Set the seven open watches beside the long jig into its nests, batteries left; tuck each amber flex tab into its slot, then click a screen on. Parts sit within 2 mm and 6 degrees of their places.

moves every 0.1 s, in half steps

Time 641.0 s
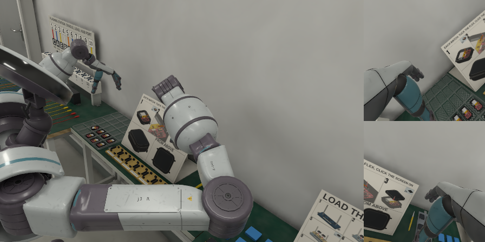C529 R518648487500600500583500556119t521486652i530630654m506630655e537623367 L408653600501600500417501445119t521513652i530370654m506370654e301669556

hold
B498502500
B494506500
B487512500
B480518500
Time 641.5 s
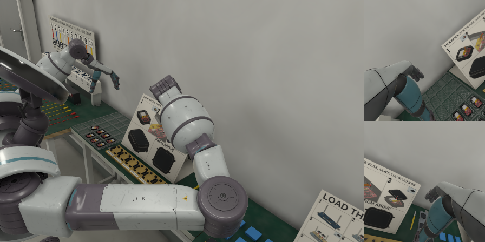C529 R514648487500600500583500556119t521486652i530630654m506630655e533623368 L403653600500600500417500445119t521513652i530370654m506370654e298669557

B475523500
B470528501
B467531501
B464534500
B462535500
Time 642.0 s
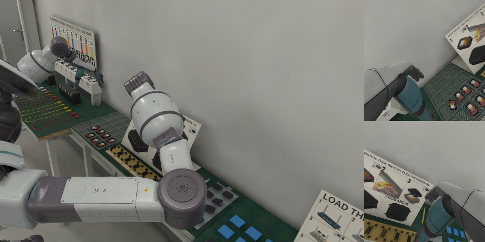C529 R490648492500600500583500556119t521486652i530630654m506630655e511623372 L379653604501600500417501445119t521513652i530370654m506370654e275669560

B462536500
B463535500
B465533500
B468530501
B471526501
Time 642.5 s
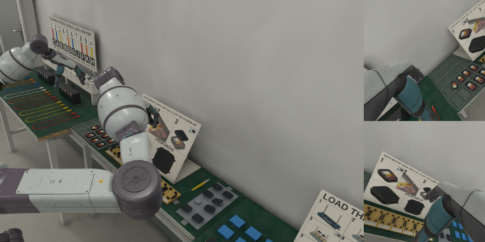C529 R463647496500600500583500556119t521486652i530630654m506630655e485623376 L352653609501600500417501445119t521513652i530370654m506370654e248669564

B476522500
B482517500
B489511500
B495505500
hold
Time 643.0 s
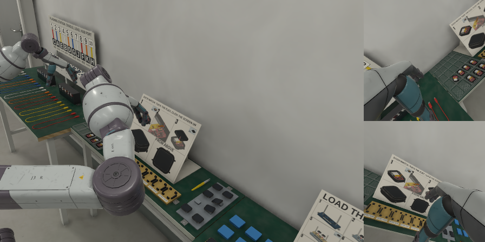C529 R453647498501600500583499556119t521486652i530630654m506630655e473623378 L343653610501600500417501445119t521513652i530370654m506370654e237669566

hold
hold
hold
hold
hold
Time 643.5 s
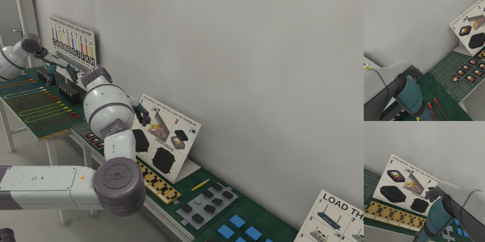C529 R454647498500600500583500556119t521486652i530630654m506630655e473623378 L343653610501600500417501445119t521513652i530370654m506370654e237669566

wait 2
Li499500500m500504500
Li497500500m500529496
Li494500499m501562475
Li493500499m502564452
Lm502542448
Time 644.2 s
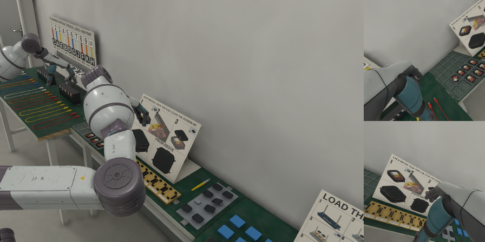C529 R454647498500600500583500556119t521486652i530630654m506630655e473623378 L343653610501600500417501445099t521514652i525371653m506417641e237669566

Lm502517467
Lm501505488
Lm501502493
hold
Lm500500496
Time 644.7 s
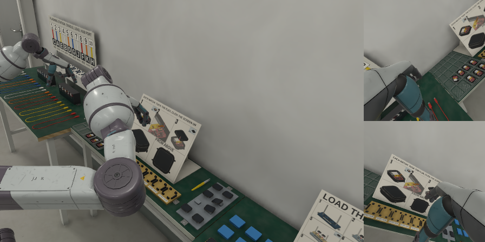C529 R454647498500600500583500556119t521486652i530630654m506630655e473623378 L343653610501600500417501445086t521514652i522371653m509445594e237669566

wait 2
Ri499500500m500498500
Ri497500500m500476498
Ri494500500m501446482
Ri493500499m502433454
Rm502450448
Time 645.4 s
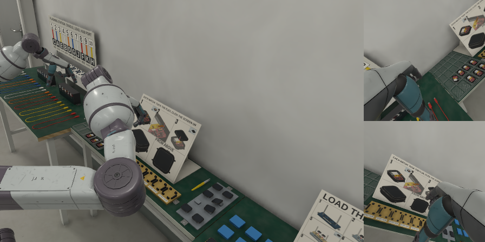C529 R454647498500600500583500556096t521486652i524628653m507577636e473623378 L343653610501600500417501445086t521514652i522371653m509445593e237669566

Rm502478462
hold
Rm501498492
Rm500500494
hold
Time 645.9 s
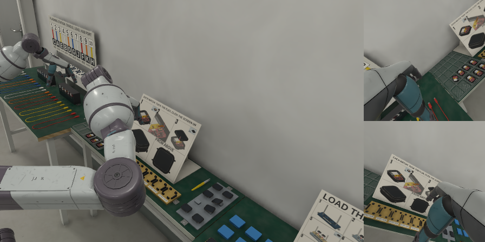C529 R454647498500600500583500556083t521486652i522625654m509554595e473623378 L343653610501600500417501445086t521514652i522371653m509445593e237669566

hold
hold
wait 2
Rt500501500i499498500 L516504494500506500500t500498500i499509502
R502500497t500505501i499494500 L533508486498512499500t500495501i500512502
R515500486t500508501i500492500 L552514477497518498500t500492501i500514501
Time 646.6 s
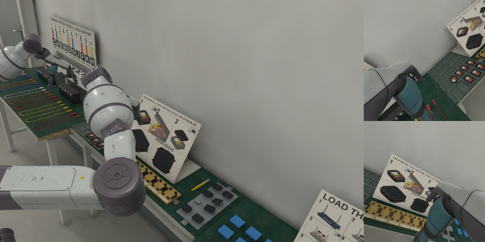C529 R454647498500600500583500556081t522487652i522622655m508555593e473623378 L345653609501600500415501447082t522512652i521375654m509445593e237667567

R528500473t500510501i500493499 L565518472497524498500t500491501i500512500
R544500457t500511500 L577520465497528498500t500490500i500511500
R553500447t500511500i500495499 L581520463495530497500t500489500i500510499
R547502452t500511500i500493500e493504435 L565516472495524497500t500489500i500511493
R534502465t500510500i500490496 L544510482497518498500t500489500i502510487
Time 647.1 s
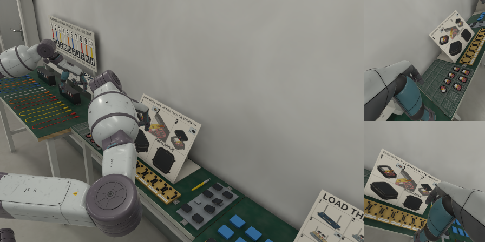C529 R465648487500600500583500556057t522504653i522609655m508555593e472625364 L365659600500600496405499470054t522496653i522397653m509445593e239650572

R525498474t500510497i501489491 L533508486498514496500t500490497i503510484e506468509
R524500475t501511490i502490486 L532510488498512496500t501489490i501504492e524504511
R527500475t502511483i503491484 L535510488497512498500t502489483i501503493e537540513
R537502467t502509483i502491489 L546512483497514498500t502491483i501502497e562574516
R549502453t501507489i501497495 L557516476497520498500t501496491e584580519
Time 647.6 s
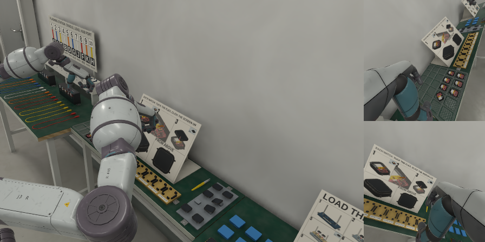C529 R473648479500600500583500556031t524522638i525591636m508555593e471626355 L375661597502600494402500482031t524478638i524408636m509445593e247654576

R557500445t500506496i500497499 L569518470496524499500t500498498i500499500
R564498435t500504499i500498500 L578518464494528501500t500498501i500503499m500500499
R570500429t500501500e476506425 L582524461494532501500t500500499i500501499
R574502427t500501500e473502426 L577532458494534501500t500500499
R574500427i500499500 L568538457494534501500t500497498i500502500m500500499
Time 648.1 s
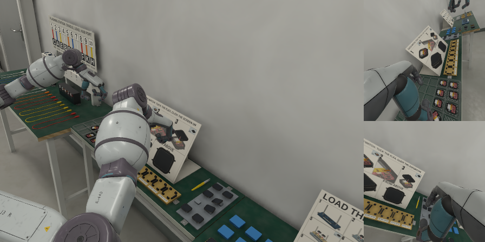C529 R489647464500600500583500556024t524527634i525588635m508555593e465628336 L393666588499599489400500507028t524476635i525410635m509445592e274670580

R572500426t500503499i500497499m500500498 L555544455494532501500t500500499i500499501m500500501
R572500426t500500499i500499500m500499500 L542548453494532501500t500499500i500501500m500500501
R571500428t500501500 L528556451494532501500t500500499i500499500
R571500428i500501500m500500501e476502454 L517564451493534503500
R573500429i500501500e476498457 L505570450492534504500
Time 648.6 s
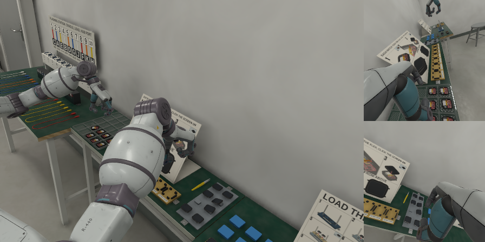C529 R508648444500600500583500556021t524529633i525587635m508554593e458630322 L405680575494599485407500537027t524475634i525410635m509445593e289680578

R574500427e477498460 L499574448492532504500
R572502426t500499500e479502467 L494576448492532504500
R571498428502500501500e482502473 L493574447492532504500
R569500431e486502478 L497572454494528505500
R566502436e488500482 L503562463497522505500
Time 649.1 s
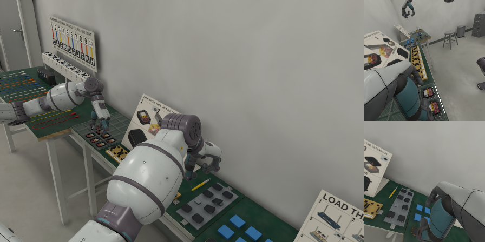C529 R530647423499600501583500556022t524529633i525587635m508555593e453630314 L404702560485597482424500565027t524474633i525410635m509445593e292689573

R555502448 L507550476498514503500
R540498462 L509532487499508502500
R520500477 L505520493499504502500
L501504498500502500500
hold
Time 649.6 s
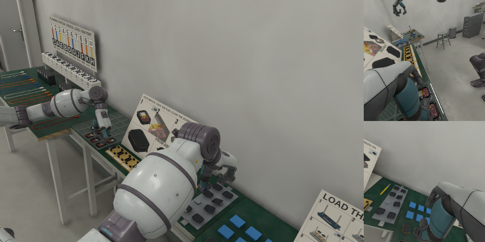C529 R539648414499600501583500556022t524529633i525587635m508555593e452630312 L405710556481597483430499571027t524474633i525410635m509445593e295693571

hold
R500500500 L505510493500502500500
L509522487
L505522489
L502516497
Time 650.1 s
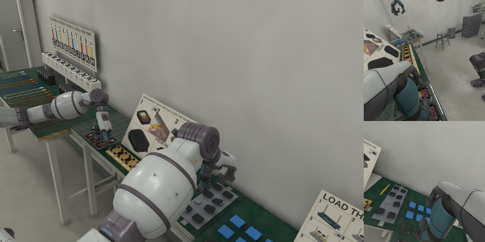C529 R539648414499600501583500556022t524529633i525587635m508555593e452630312 L406713554481597483430499572027t524474633i525410635m509445593e296694570

L500512500
L500512500
hold
hold
Li499499501
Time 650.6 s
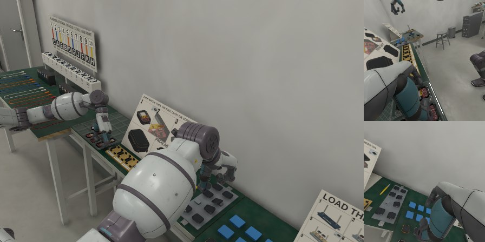C529 R539648414499600501583500556022t524529633i525587635m508555593e452630312 L406714554481597483430499572026t524474633i525410634m509445593e296695570

Lt500500501
Lt500499500i499500501
Lt500495500i500504501
Li501508501
Lt500496500i500504501
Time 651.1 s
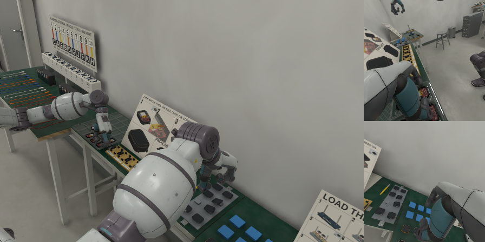C529 R539648414499600501583500556022t524529633i525587635m508555593e452630312 L407715554482597483430500572021t524471633i525414635m509445593e296695570

Li500504501
Lt500498500i500503500
Lt500498500
Lt500497500
Lt501500500i500501500
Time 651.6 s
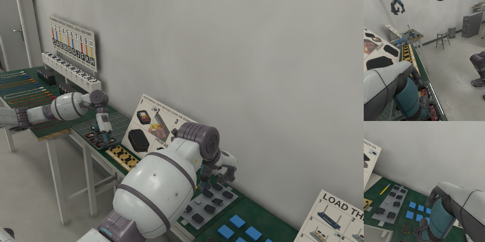C529 R539648414499600501583500556022t524529633i525587635m508555593e452630312 L407715554482597483430500572016t524468633i526418635m509445593e296695570

Lt500498499i500504499m500500497
Lt501495498i501506498m500501496
Lt500494498i501506498
Lt500493498i501507498m500500496
Lm500500496
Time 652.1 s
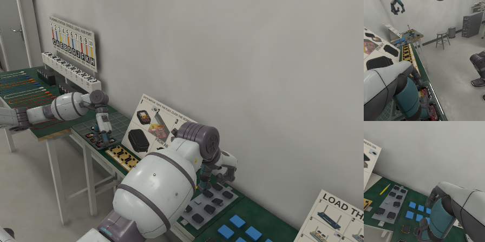C529 R539648414499600501583500556022t524529633i525587635m508555593e452630312 L406715554481597483430499572016t525468633i526418635m509446589e296695570

Lm500500496
L498496499m500500496
L499488502
L501482503t500495498m500500496
L500482507t500497498i501504498m500500496
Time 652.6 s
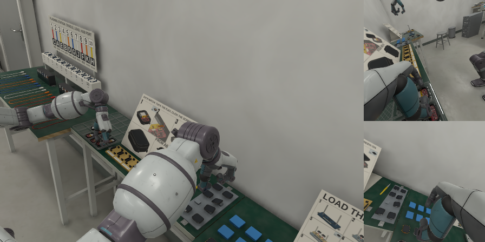C529 R539648414499600501583500556022t524529633i525587635m508555593e452630312 L406713555481597483430499572016t524468634i526418635m509446583e296694570

L503488521i501504499m500499497
L504496537m500499499
L503506541t500498499m500499501
L502510533
L502506518
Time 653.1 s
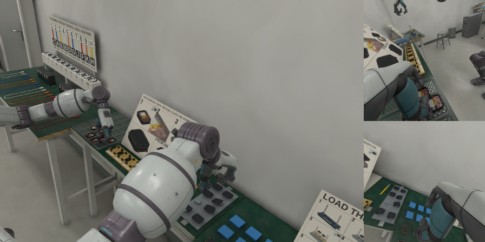C529 R539648414499600501583500556022t524529633i525587635m508555593e452630312 L407712563481597482430500572016t525467633i526417636m509445581e298693571

L500502507t499497499
Li501505498m500500499
Lt500496498i501506497m500500498
L500502500i500505498m500500499
Lt500499500i500502500
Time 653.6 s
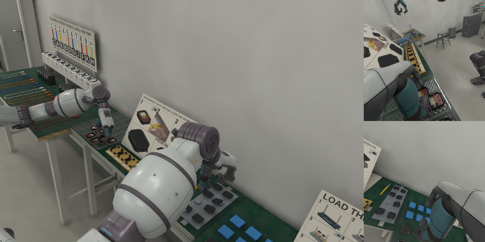C529 R539648414499600501583500556022t524529633i525587635m508555593e452630312 L407712564481597483430499572016t524467633i526417635m509444580e298692571

Lt500501500i500500501m500500501
Li500499500
Lt500502500i500498500m500500501
hold
Lt500503500i499496500m500501505
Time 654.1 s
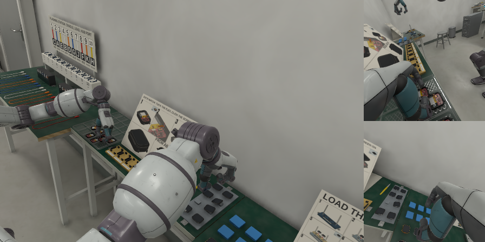C529 R539648414499600501583500556022t524529633i525587635m508555593e452630312 L407712564481597483430499572019t524469633i526416636m509445581e298692571

Lt500501500m500501508
Li499498499m500501509
Lm500500507
L500500500501500498500
L503504502507500490500m500500502
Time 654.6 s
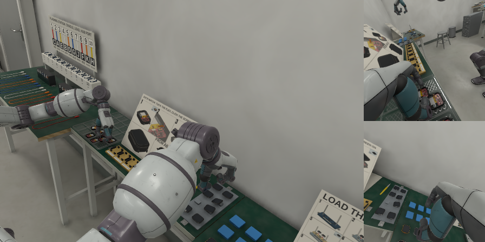C529 R539648414499600501583500556022t524529633i525587635m508555593e452630312 L407712564482597484430499572021t524470633i525413635m509446592e298692571

L504508505513500485500m500500501
L502506504511500488500m500500501
hold
hold
Lt500498500i500502500
Lt500495500i501505500
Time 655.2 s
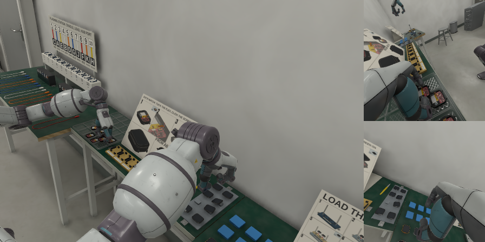C529 R539648414499600501583500556022t524529633i525587635m508555593e452630312 L408713565489599490430500572020t524470633i525413635m509446593e294693571

hold
Li501504500
Lt500500499i500502499
Lt500497498i500504498m500500497
Lt501495497i501507497m500501496
Lt501494498
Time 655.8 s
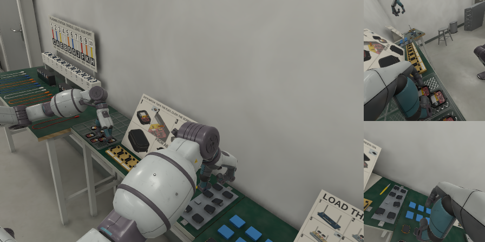C529 R539648414499600501583500556022t524529633i525587635m508555593e452630312 L408713565489599489430500572017t524468633i526416635m509446590e294693571

Lt501493498i501507498m500500496
L500494500m500500496
L500488500m500500496
L500480500m500500496
L500478500
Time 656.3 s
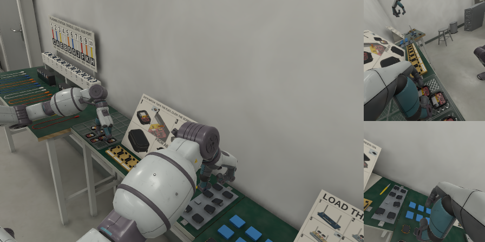C529 R539648414499600501583500556022t524529633i525587635m508555593e452630312 L408710565489599489430500572017t525468634i525416636m509446584e295692572

L500484500i501507497m500500496
hold
Lm500499497
hold
L500498500
L503484499500496500500m500499499
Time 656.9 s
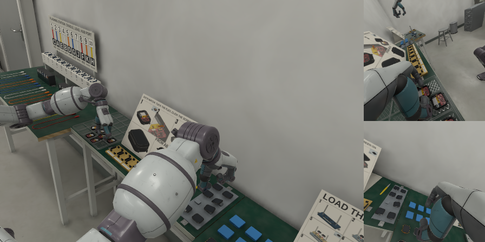C529 R539648414499600501583500556022t524529633i525587635m508555593e452630312 L408709565489599489430500572018t525469634i525416635m509445580e295691572

L505470496500490500500
L511474491500480500500
L515486489500472500500
L517496485500466500500
L518500484501464498500
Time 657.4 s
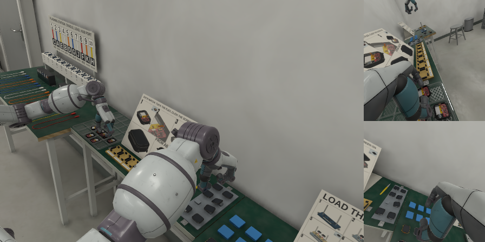C529 R539648414499600501583500556022t524529633i525587635m508555593e452630312 L411704562491599487417500556018t525469634i525416635m509444579e294691572

L518500481499464497500
L518500481499462497500
L520500482501462498500
L518500484501464498500
L518500484501464498500
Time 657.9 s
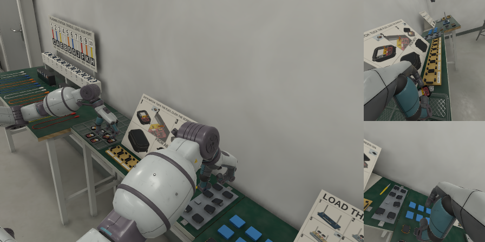C529 R539648414499600501583500556022t524529633i525587635m508555593e452630312 L417704557496599485403500524018t525469634i525416635m509444579e290694571

L518500481501462498500
L518500481501462498500
L520500482501462498500
L520500482501464498500
L518500481501464498500
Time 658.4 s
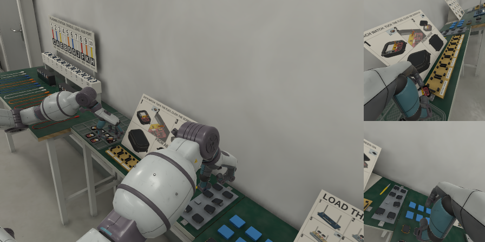C529 R539648414499600501583500556022t524529633i525587635m508555593e452630312 L422704552502599485401501489018t525469634i525416635m509444579e291697568

L518500481501462498500
L520500482501462498500
L520500482503464499500
L519500479503464499500
L518500481502462501500
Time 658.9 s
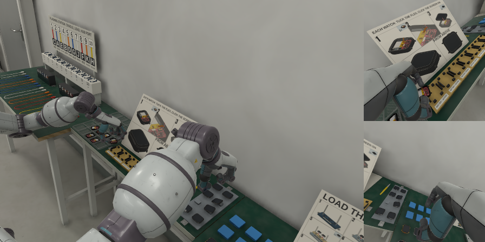C529 R539648414499600501583500556022t524529633i525587635m508555593e452630312 L427704548508599488411502455018t525469634i525416635m509444579e298703564

L518502481502464501500
L518508484502468501500
L516516484503472499500
L512526486502478501500
L502502501500500500500
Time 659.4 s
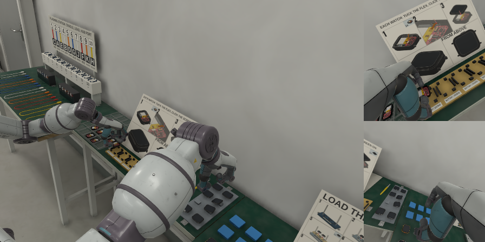C529 R539647413499600501583500556022t524529633i525587635m508555593e452630312 L431706544511599490424502435018t525469634i525416635m509444579e306708560

hold
hold
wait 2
L502502501500500500500
Le495484514
Le489460534
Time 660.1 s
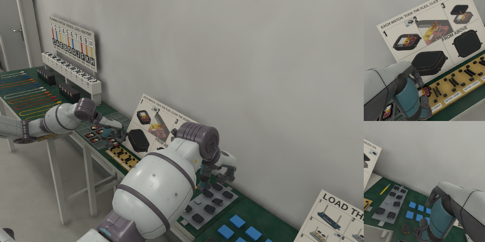C529 R539648413499600501583500556022t524529633i525587635m508555593e452630312 L431706543512599490425502434018t525469634i525416635m509444579e306707560

L501502503
hold
hold
R501502503
hold
hold
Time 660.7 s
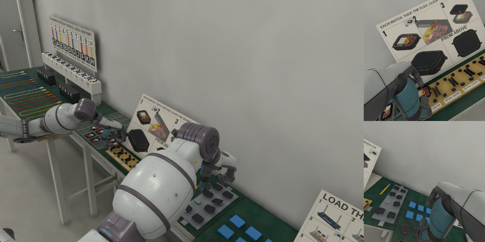C529 R539648413499600501583500556022t524529633i525587635m508555593e452630312 L431706544512599490425503434018t525469634i525416635m509444579e306707560

L496500499500504500500
L487498498502508497500
L476494496506516495500
L466492494507522493500
L464490492506522492500
